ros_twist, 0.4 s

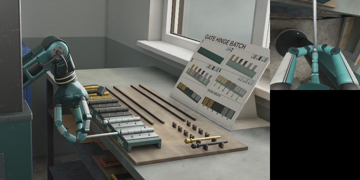R 19 -265 52, -53 -5 -84, -74 50 44, 9, tips 0 -13 151, 11 7 151, -11 6 151. Base. Camera -1002 5 476, 89 -37 -26, -38 -93 5

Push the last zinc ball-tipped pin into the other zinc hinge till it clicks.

twist: {linear: {x: 0.001, y: -0.014, z: -0.001}, angular: {x: 0.00, y: 0.00, z: 0.00}}
gripper: {position: 0.008}
thumb: {thumb_x: 0.000, thumb_y: 0.000, thumb_z: 0.000}
index: {index_x: 0.000, index_y: 0.000, index_z: 0.000}
middle: {middle_x: 0.000, middle_y: -0.002, middle_z: 0.001}
cmd_vel: {linear: {x: 0.000, y: 0.000}, angular: {z: 0.000}}
